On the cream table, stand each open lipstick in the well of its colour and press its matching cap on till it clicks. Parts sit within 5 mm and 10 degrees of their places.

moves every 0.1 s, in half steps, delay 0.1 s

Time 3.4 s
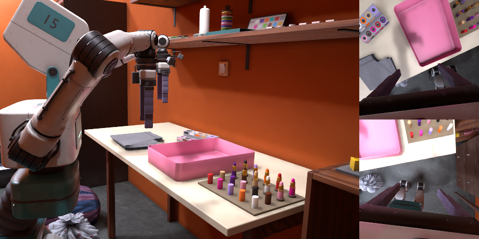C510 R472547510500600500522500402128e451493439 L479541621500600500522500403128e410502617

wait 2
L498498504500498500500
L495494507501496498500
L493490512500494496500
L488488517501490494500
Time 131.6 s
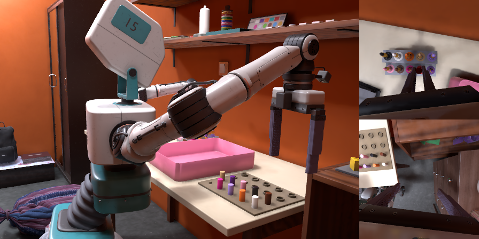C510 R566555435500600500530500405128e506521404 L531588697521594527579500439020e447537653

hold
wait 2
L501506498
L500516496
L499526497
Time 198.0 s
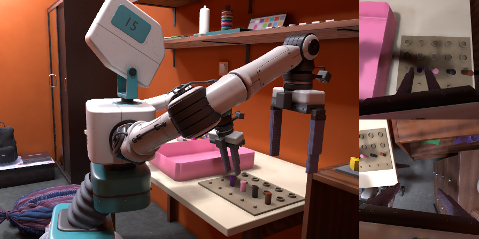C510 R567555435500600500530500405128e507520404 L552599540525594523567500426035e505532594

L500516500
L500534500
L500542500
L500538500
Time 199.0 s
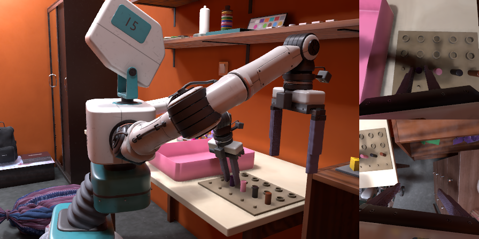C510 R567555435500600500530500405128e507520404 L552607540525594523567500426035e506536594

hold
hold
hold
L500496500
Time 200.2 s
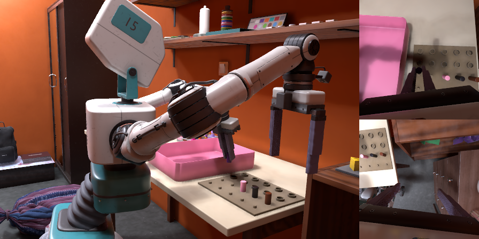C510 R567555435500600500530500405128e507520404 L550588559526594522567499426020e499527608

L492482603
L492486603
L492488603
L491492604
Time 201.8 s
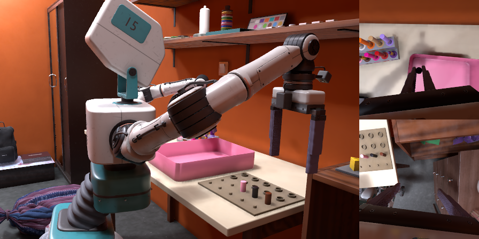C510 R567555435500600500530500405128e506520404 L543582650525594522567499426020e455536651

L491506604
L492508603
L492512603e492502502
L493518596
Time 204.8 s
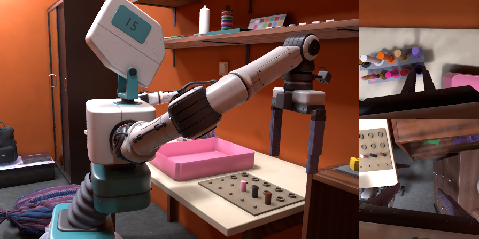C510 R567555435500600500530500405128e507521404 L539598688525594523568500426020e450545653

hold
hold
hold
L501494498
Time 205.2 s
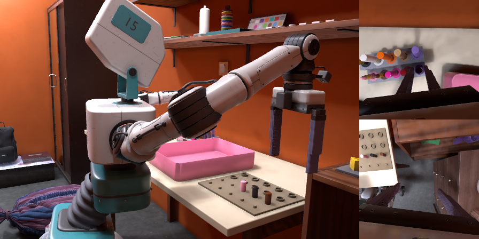C510 R567554435500600500530500405128e507520404 L539598687525594523568500426035e450545653

L501474498500502500500
L501452494500504500500
L503438470500504500500
L508434443500506500500
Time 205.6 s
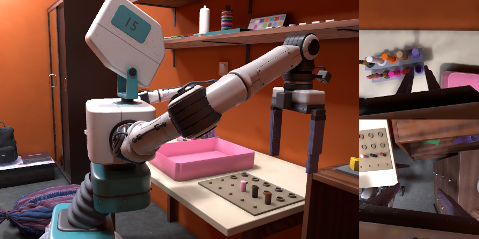C510 R567554435500600500530500405128e507520404 L539591686525594523566500425035e450543653

L512444420500506500500
L512464406500506500500e505480496
L512480399500506500500e507482495
L514488396497506501500
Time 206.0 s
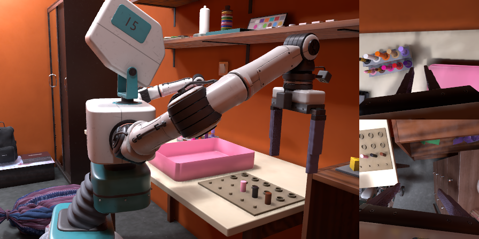C510 R567554435500600500530500405128e507520404 L542581668527594522563500422035e451539652

L514496396497506501500
L514500396500506500500
L514504396500506500500
L515504394497506501500e533488486
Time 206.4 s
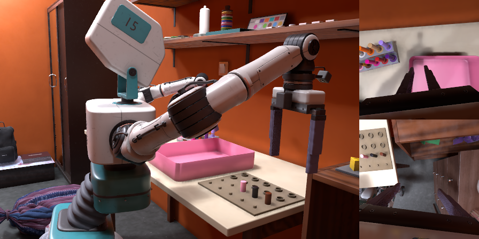C510 R567555435500600500530500405128e507520404 L544580645528594521559500420035e455537651

L515506394497508501500e537484482
L514508396500508500500e541486479
L514510396500506500500e548490474
L514510396497506501500e550490471
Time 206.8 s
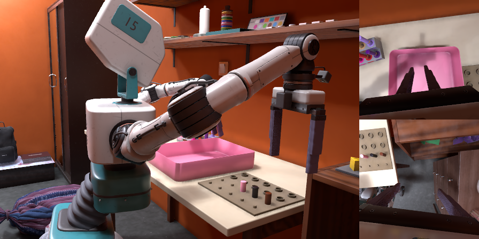C510 R567555435500600500530500405128e507520404 L547581622529594520555501417035e464534647

L514510396497506501500e550488468
L514510396498506499500
L514510396500506500500
L514508396500508500500
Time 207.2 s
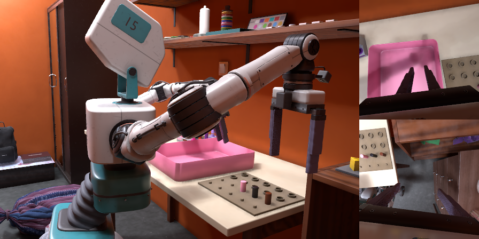C510 R567555435500600500530500405128e507520404 L550583599529594518552500415035e475532639

L513510398498508499500
L513510398498506499500e552490442
L515510397500506500500e552488435
L515512397500506500500e549492431
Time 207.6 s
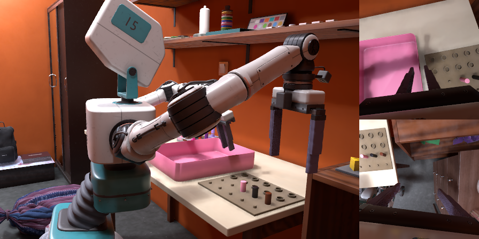C510 R567554435500600500530500405128e506520404 L553585576530594516548500412035e488530627

L513516398498506499500e546498429
L513516398498506499500e543502426
L513516398500508500500e539504421
L513520398500508500500e533504418
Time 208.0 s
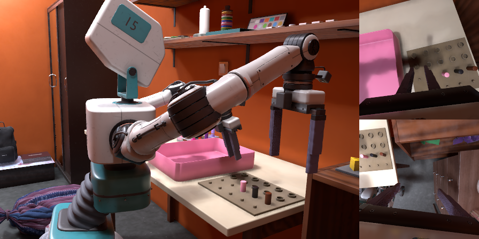C510 R567555435500600500530500405128e507520404 L556589553530594515544500410035e498529611

L514526400498506499500
L513530405498506499500
L509532425498506499500
L506530451
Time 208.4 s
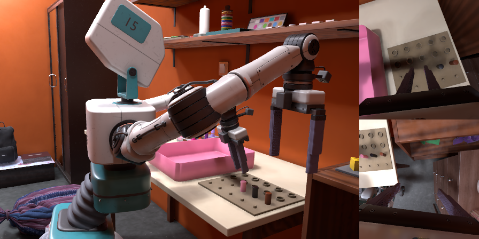C510 R567555435500600500530500405128e507520404 L559595532531594514539501408035e505532592

L504518477
L502508492
hold
hold
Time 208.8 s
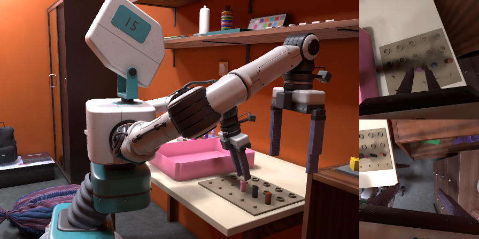C510 R567555435500600500530500405128e507520404 L559598527531594513539500408035e507534587

L499518502
L499536502
L501544503
L500540500
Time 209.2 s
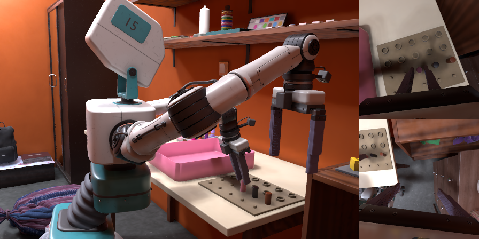C510 R567555435500600500530500405128e507520404 L559603527531594513538500408035e507536587

L500526500
hold
hold
L500498500500502500466
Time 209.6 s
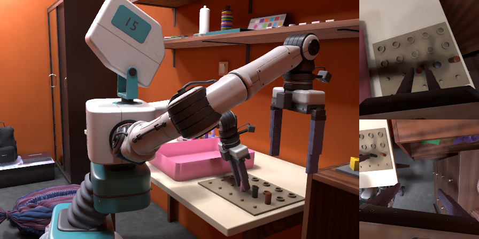C510 R567555435500600500530500405128e507520404 L559608527531594513539500408035e508539587

hold
hold
hold
hold
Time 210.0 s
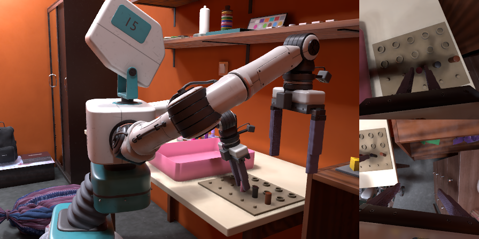C510 R567555435500600500530500405128e507520404 L559608527531594513538500407027e508539588

hold
L500496500
L500476500500498500500e497482496
L499452506500496500500e494468499
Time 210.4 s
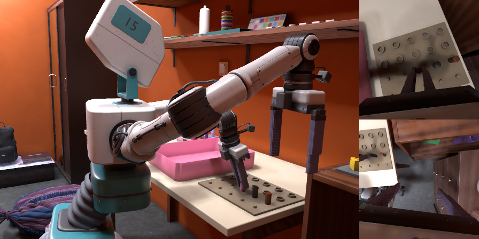C510 R567555435500600500530500405128e507520404 L559607527531594513538500407020e508539588

L491432529500494500500
L484426558500492500500
L479438580500492500500
L475456591502492501500
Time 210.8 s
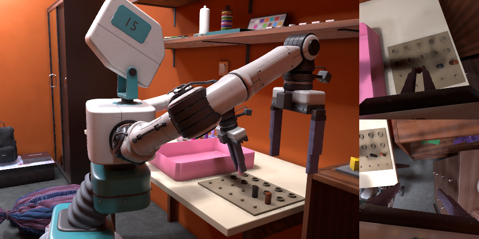C510 R567555435500600500530500405128e507520404 L557592536532594514542499409020e505532593

L473470599502492501500e466482584
L473476604502492501500e460488585
L473482604501492503500e455494582
L471488603501492503500e450498580
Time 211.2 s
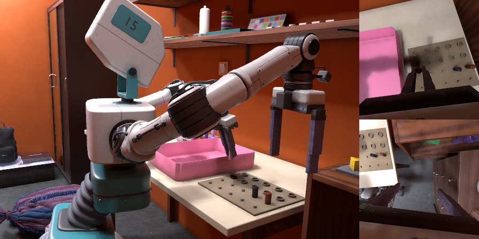C510 R566555435500600500530500405128e507520404 L551586558531594516547499412020e497528612

L470490605502492501500
L472492605502492501500
L472496605500492500500
L472498605500492500500
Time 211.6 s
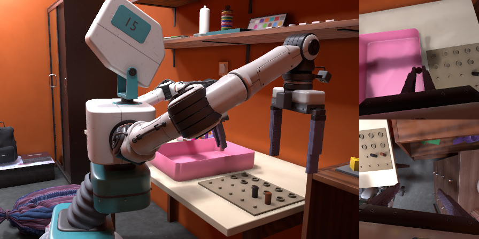C510 R567555435500600500530500405128e507520404 L545583581529594518552500415020e485529629

L472498605502492501500e432510558
L473498604501492503500e431510551
L471496603501492503500e429514546
L470498605502492501500e431518539
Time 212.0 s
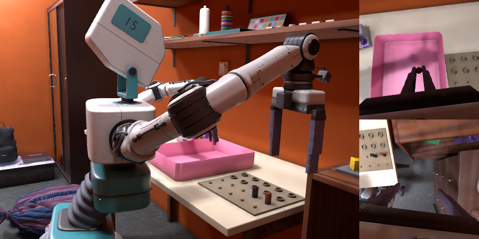C510 R567555435500600500530500405128e506520404 L539583604528594519557499418020e470532643

L472498605503492499500e431520535
L472498605500492500500e432518529
L472498605500492500500
L472496605502492501500
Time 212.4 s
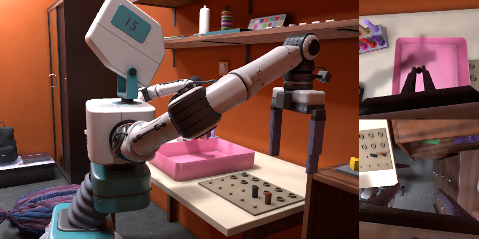C510 R567555435500600500530500405128e507520404 L533583627527594520562499421020e454536651

L472496605502492501500
L471498603502492501500
L473498604500492500500
L473496604500492500500
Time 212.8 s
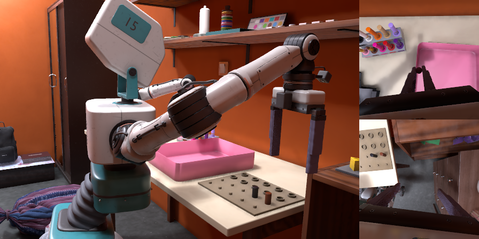C510 R567555435500600500530500405128e507520404 L526582650525594522566500425020e441541654

L472498605503492499500e464506503
L472498605503492499500
L470498605502492501500
L471500603502492501500
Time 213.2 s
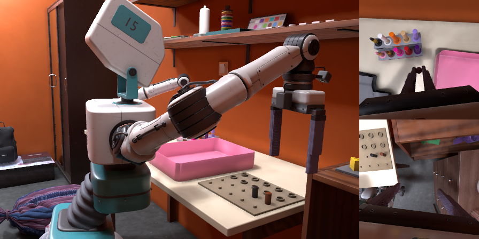C510 R567555435500600500530500405128e507521404 L520581674524594523570500429020e434543655

L473502604503492499500
L472502605501490498500
L472506605500490500500
L473510604502492501500e514492499
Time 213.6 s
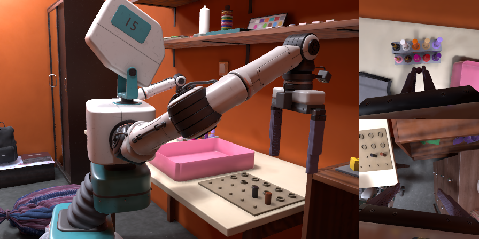C510 R567555435500600500530500405128e507520404 L514582697523594524575499434020e432544655

L474514602503492499500
L476518598503492499500
L480526578503494499500
L487528552504496500500
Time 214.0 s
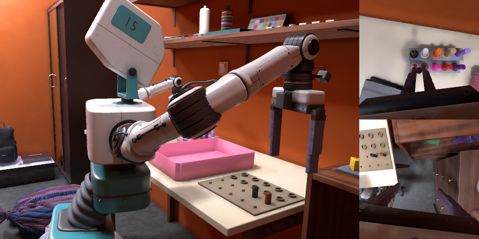C510 R567555435500600500530500405128e506520404 L508586718521594525578499438020e437543655

L495518527
hold
hold
hold
